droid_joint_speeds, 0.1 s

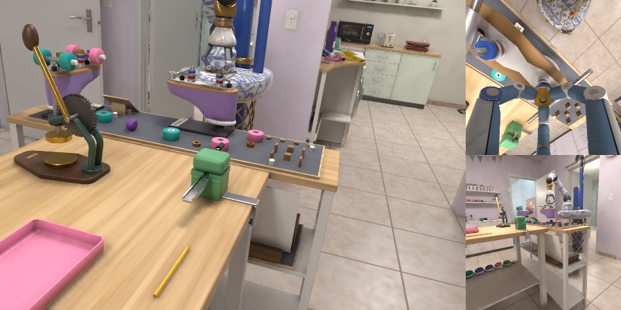R joints 25 31 60 104 -30 62 -58, 469 152 1007, 0 1 -100, -23 97 1, 21, tips 0 -19 132, 17 9 132, -16 10 132. Torso joints 541. Base. Camera 1678 586 1246, -88 -26 -39, -32 94 10

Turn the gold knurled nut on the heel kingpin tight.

[-0.33, -0.25, -0.51, 0.03, 0.34, -0.15, 1.70, 0.95, 0.000, 0.000, 0.000, 0.000, 0.000, 0.000, 0.000, 0.000, 0.000, 0.000, 0.000, 0.000, 0.00]
